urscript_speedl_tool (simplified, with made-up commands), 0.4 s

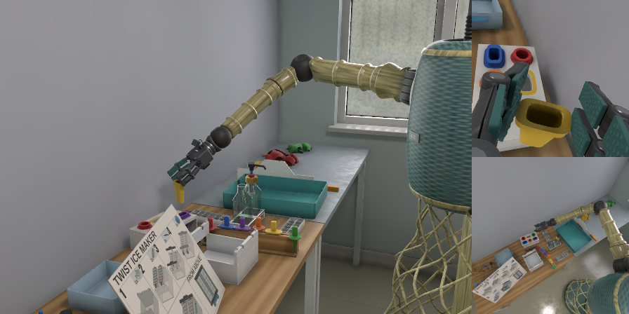R -223 534 1654, -69 53 -50, -59 0 80, 54. Camera 1545, 0 27 96, 100 1 0

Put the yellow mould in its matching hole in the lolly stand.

speedl(in_tool([0.053, -0.022, 0.049, -0.63, -0.01, 0.38]), a=5)
rq_move(142)
